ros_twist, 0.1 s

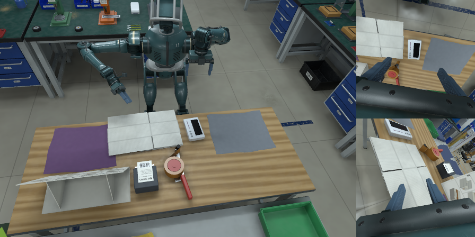R 470 -250 153, 62 57 -53, 71 -12 70, 50. L 501 140 390, 10 1 -100, 0 100 1, 110. Base. Camera 1399 -86 1167, -61 10 -79, 9 99 5

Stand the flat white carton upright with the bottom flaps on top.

right_twist: {linear: {x: -0.019, y: 0.018, z: -0.024}, angular: {x: 0.52, y: 0.37, z: -0.20}}
right_gripper: {position: 0.050}
left_twist: {linear: {x: 0.000, y: 0.000, z: 0.000}, angular: {x: 0.00, y: 0.00, z: 0.00}}
left_gripper: {position: 0.110}
cmd_vel: {linear: {x: 0.000, y: 0.000}, angular: {z: 0.00}}
